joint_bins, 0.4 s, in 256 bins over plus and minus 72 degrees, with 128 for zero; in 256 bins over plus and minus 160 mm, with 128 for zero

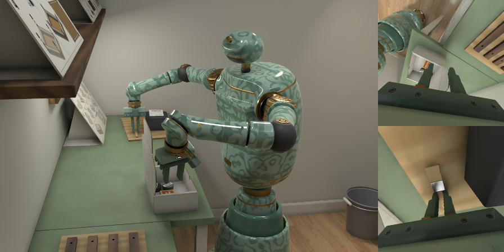R joints 73 86 -80 79 130 -85 -67, 411 -570 26, 4 22 -97, -99 17 0, 13. L joints 110 62 -93 89 147 -106 -21, 518 323 192, -5 -34 -94, 99 10 -9, 36. Torso joints 259. Base. Camera 900 1402 766, -35 -88 -33, -93 37 2

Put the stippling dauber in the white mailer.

129 129 129 130 129 124 131 0 128 128 128 128 128 128 128 83 128 128 128 128
